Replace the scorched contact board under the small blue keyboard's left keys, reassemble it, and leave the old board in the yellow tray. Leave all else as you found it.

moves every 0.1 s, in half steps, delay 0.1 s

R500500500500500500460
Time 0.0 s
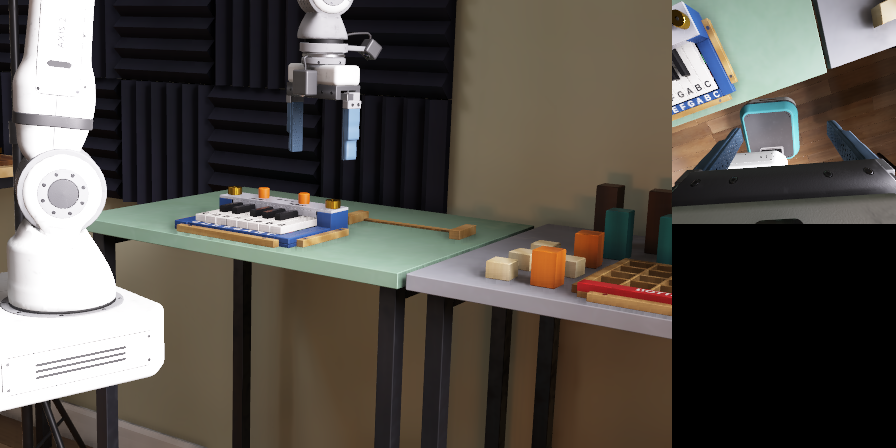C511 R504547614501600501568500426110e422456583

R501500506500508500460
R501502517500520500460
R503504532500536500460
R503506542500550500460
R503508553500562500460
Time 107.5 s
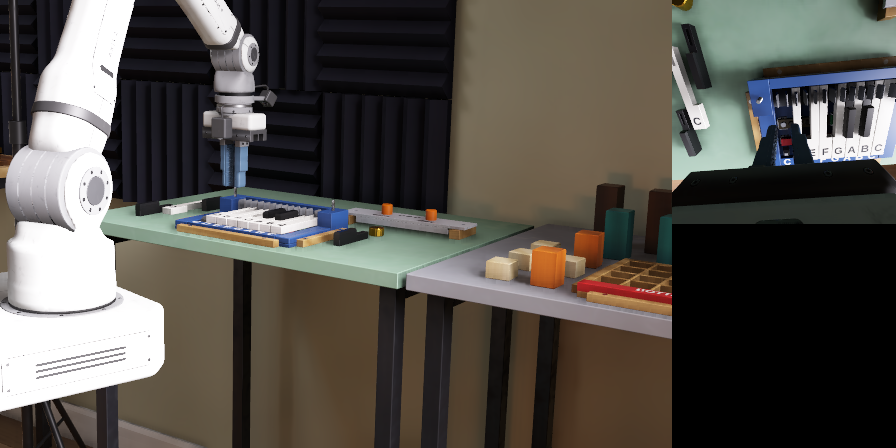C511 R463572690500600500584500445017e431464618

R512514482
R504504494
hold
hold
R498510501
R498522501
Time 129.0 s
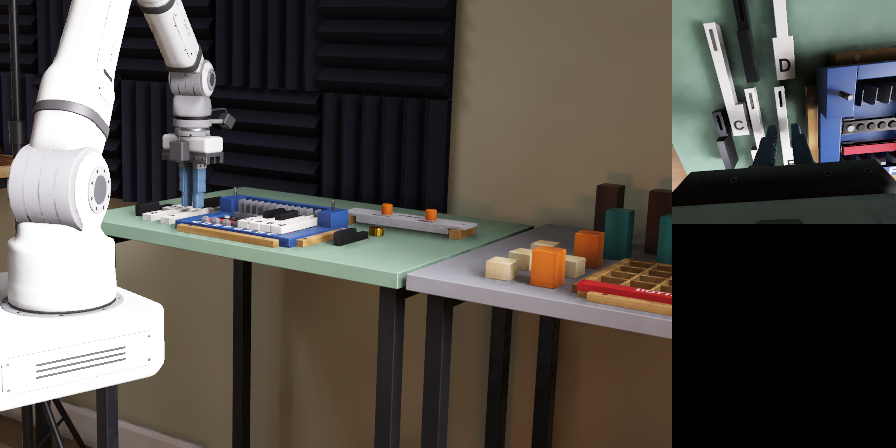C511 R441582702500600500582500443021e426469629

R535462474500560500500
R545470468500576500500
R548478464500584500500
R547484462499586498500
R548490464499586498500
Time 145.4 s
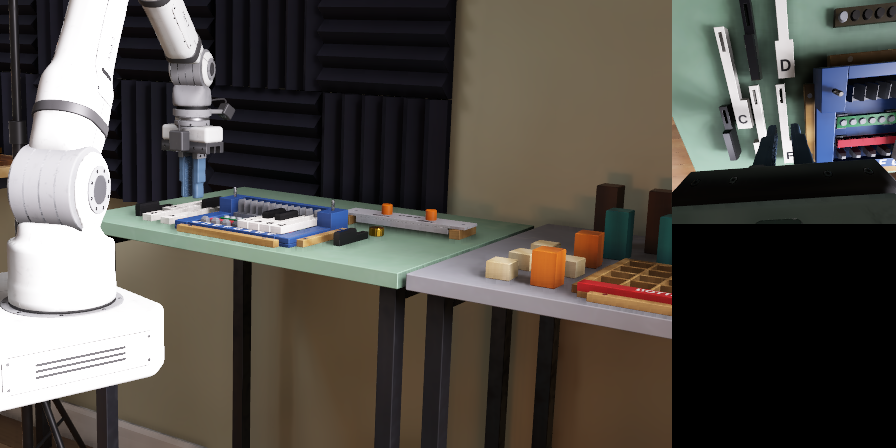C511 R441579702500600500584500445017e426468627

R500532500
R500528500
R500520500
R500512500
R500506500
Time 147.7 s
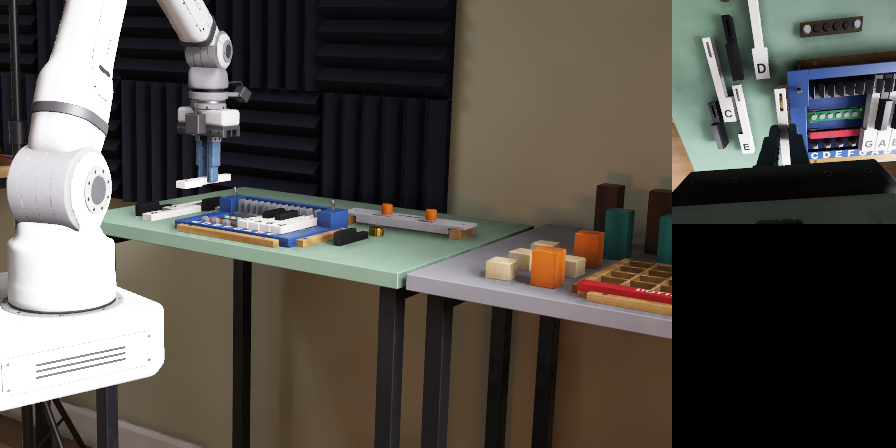C511 R451569696499600501584501445011e428464618

R585506444
R578520449
R556532463
R534534477
R516522491
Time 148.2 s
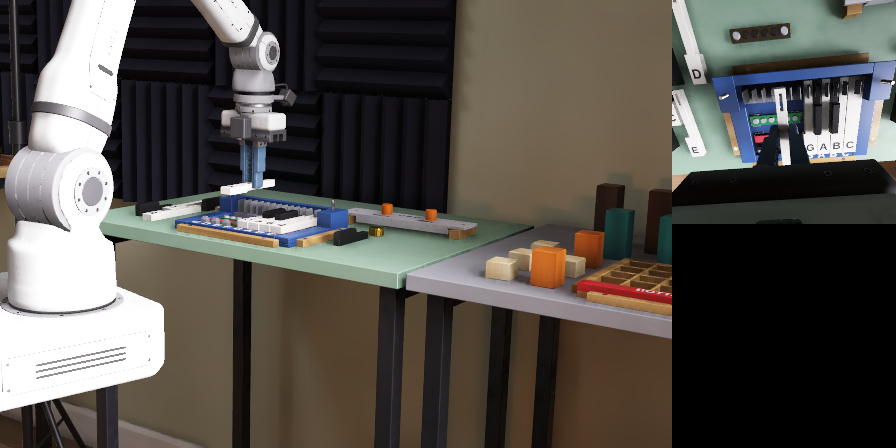C511 R472571682499600501584501445011e434463613

hold
R500500500
hold
R500502500
R498510501
R497520499498500501500
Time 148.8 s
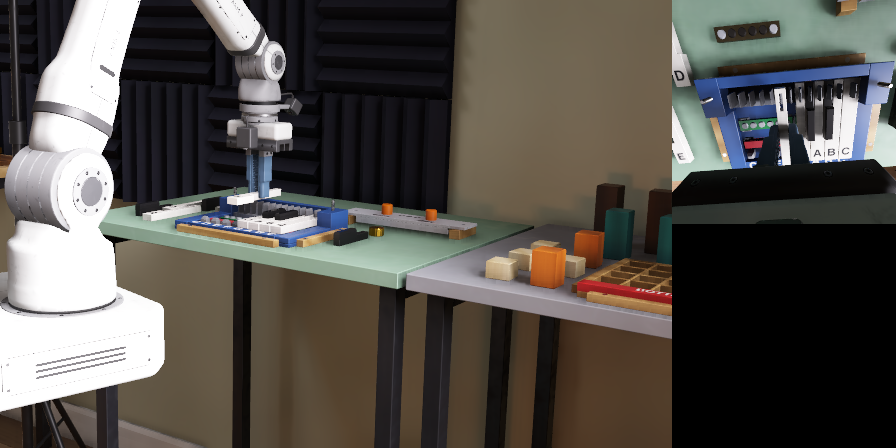C511 R474574681500600501584500445011e435463614

R497526499
R500526500
R500526500
R500526500
R500518500
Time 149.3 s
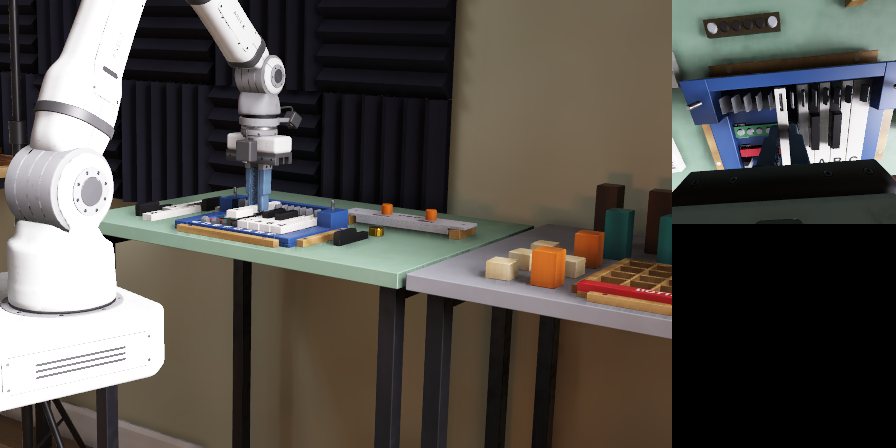C511 R474580681500600500584500445011e437465617

R500510500
hold
hold
R500500500500500500510
R500500500500500500506
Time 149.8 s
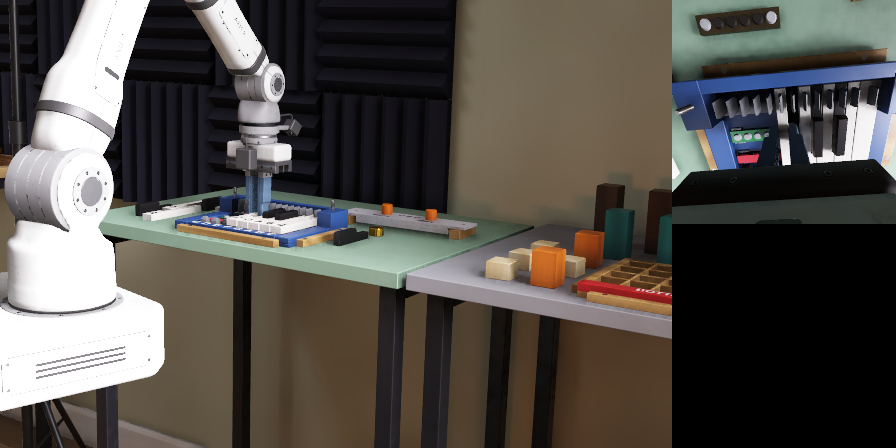C511 R474583681500600500584500445011e438466618

hold
R500500500
hold
R500492500
R500482500
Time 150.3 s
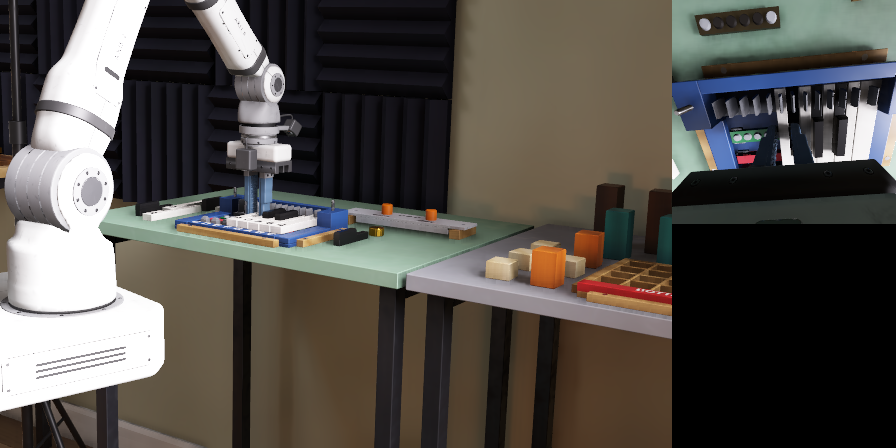C511 R474583681500600500584500445017e438466618

R500468500
R496460500500496500535
R479464507500480500500
R456474514500462500500
R437484520500446500500
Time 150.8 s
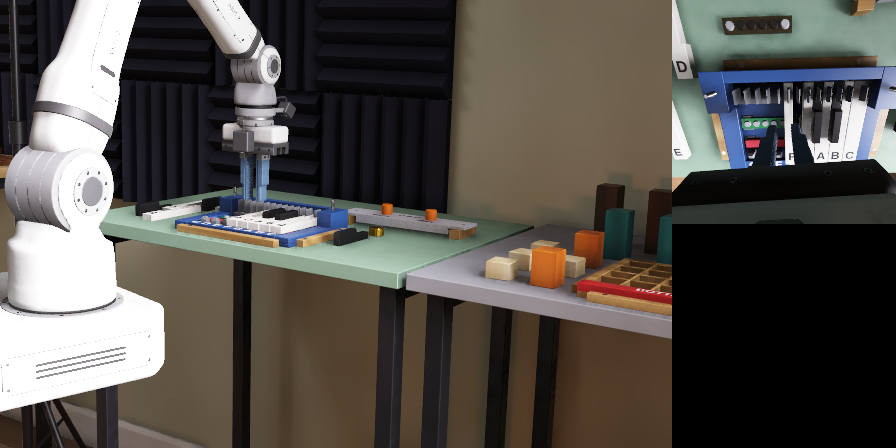C511 R471575682500600500589500454022e435464615

R425490523498436501500
R422496527498432501500
R420498528500430500500
R420502526501430502500
R421504525501430502500
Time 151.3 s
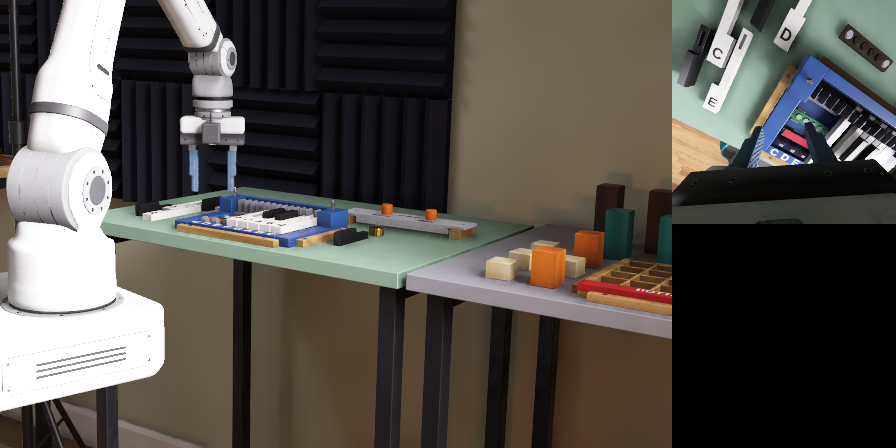C511 R450573689501600500599499513052e428463615

R422506527501432502500
R422508527501432502500
R424512526500434500500
R428514524500438500500
R442514518501450502500
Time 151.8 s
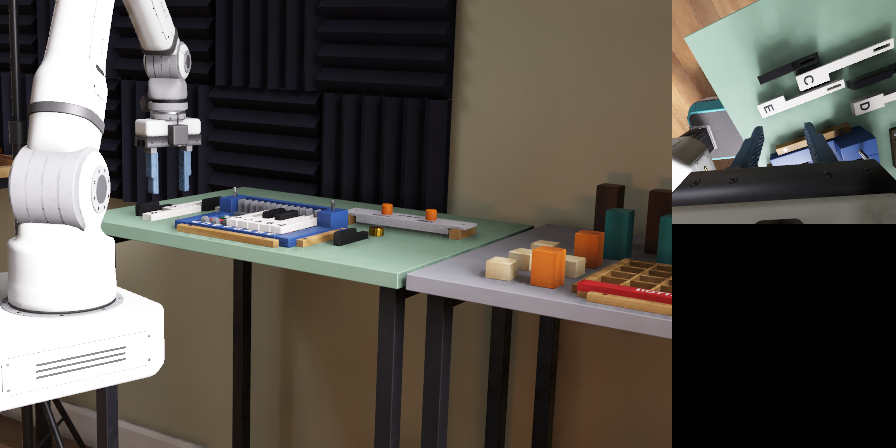C511 R429576696501600500572500569052e421464619

R460514513501464502500
R479510507501482502500
hold
R502500499500500500500
R502498499
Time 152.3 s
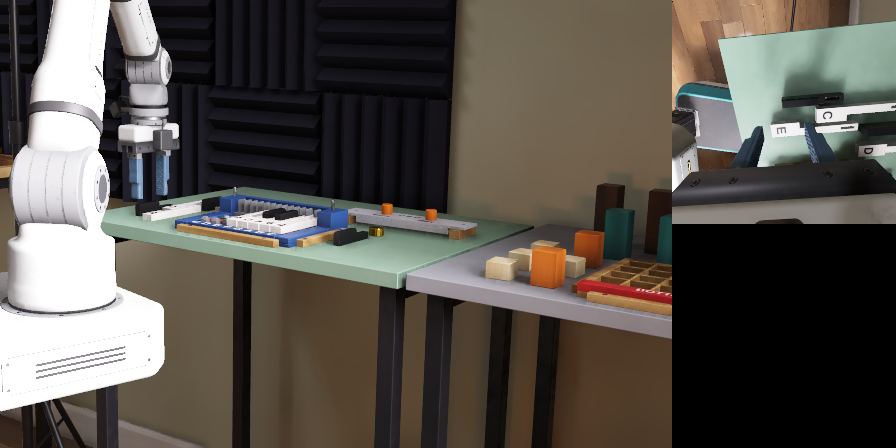C511 R422578698500600500555500584052e418465623

hold
hold
hold
R500510500500498500500
R500522500
R501530502500498500500
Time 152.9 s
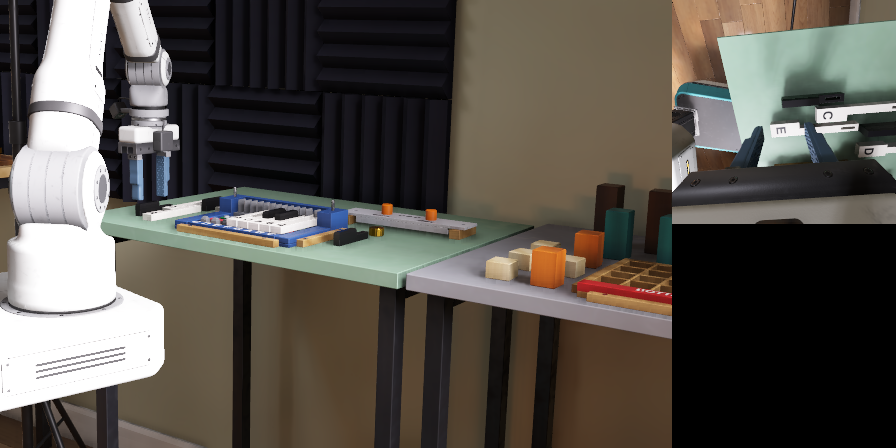C511 R422579698500600500554500584052e418465623

R501532502
R500528500
R500522500
R499512498
R499506498
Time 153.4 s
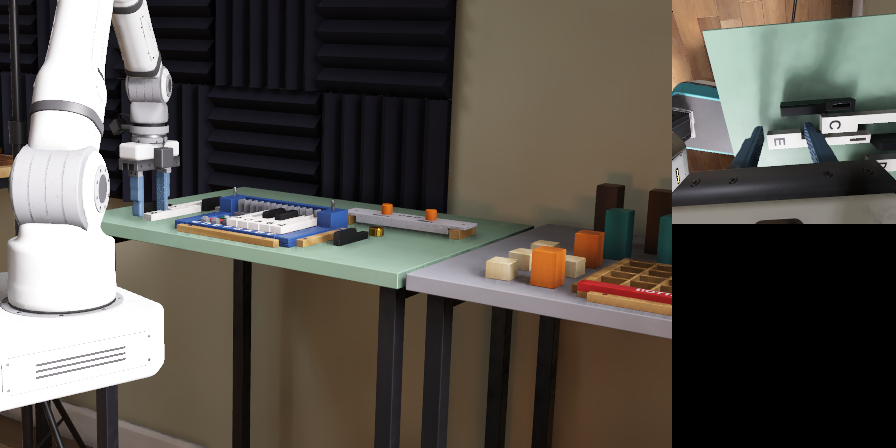C511 R422586698500600500554500584052e419467627

hold
hold
R500500500500500500484
hold
hold
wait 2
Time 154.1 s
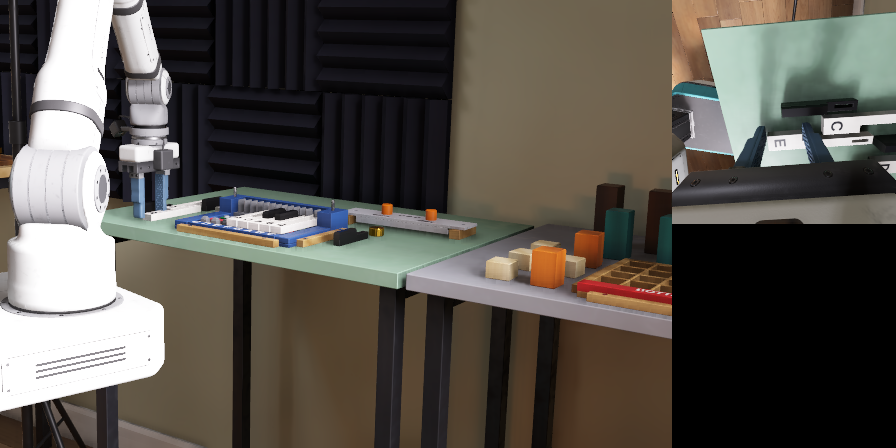C511 R422587698500600500554500584044e419467628

hold
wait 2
R500490500
R500480500
R502464499
R504454498
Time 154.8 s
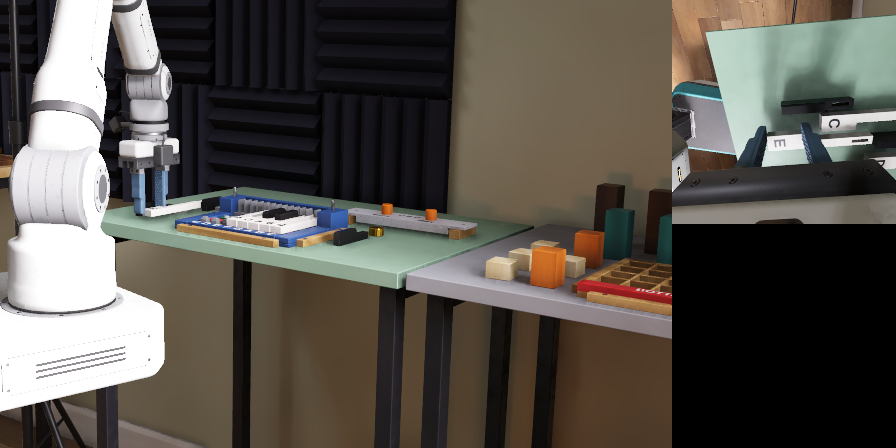C511 R422584698500600500554500584044e418467627

R514450492
R529452481
R549458466
R563468458
R569478453498502501500
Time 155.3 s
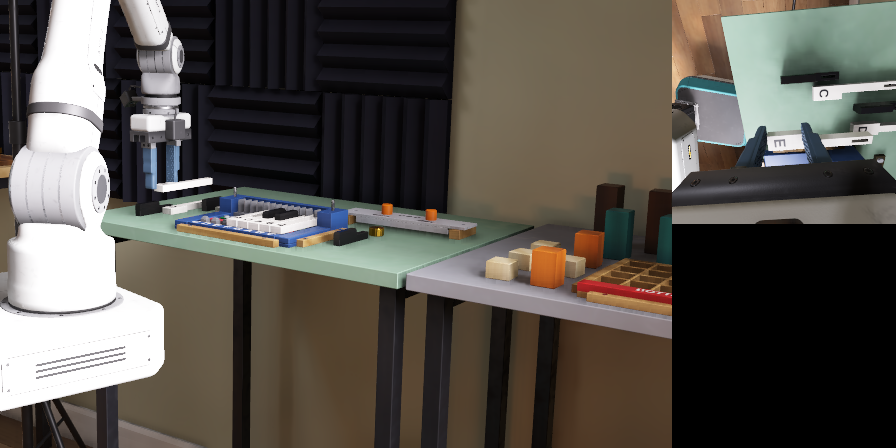C511 R430572693500600501554500584044e420463617

R573484451
R573490451
R573496451
R571506452
R566514456
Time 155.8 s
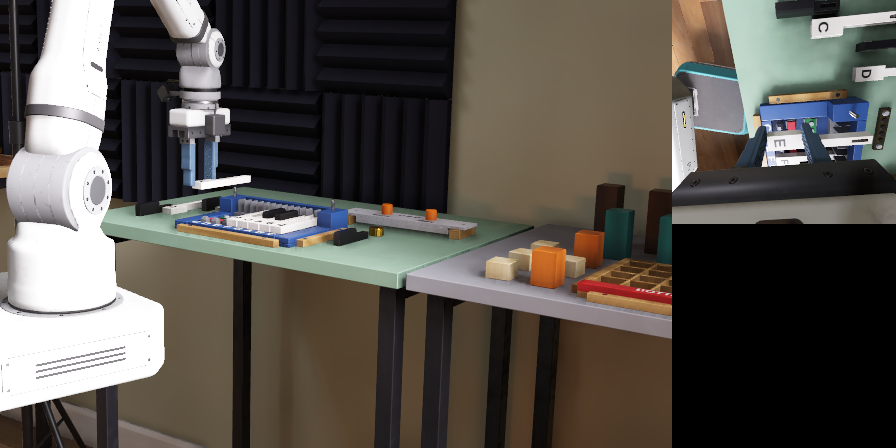C511 R450569680499600500554500584044e425460607

R550520465
R532522478
R515514489
hold
hold
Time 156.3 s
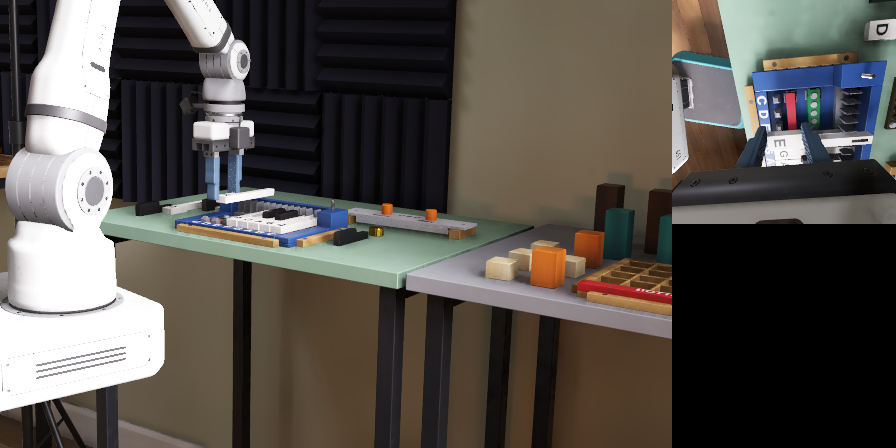C511 R459574674500600500554500584044e428460606

hold
R500510500
R500522500
R501528502
R501526502502502499500
R500526500
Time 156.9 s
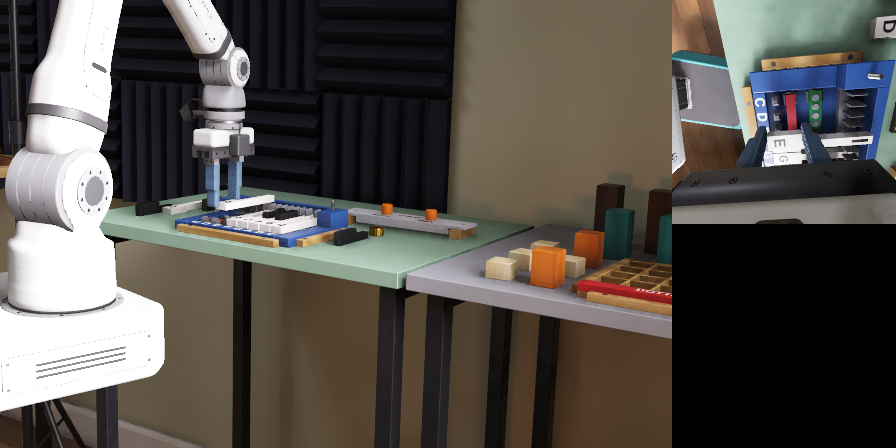C511 R459577674500600500554500584044e429460608

R499524498
R500518500
R500510500
hold
hold
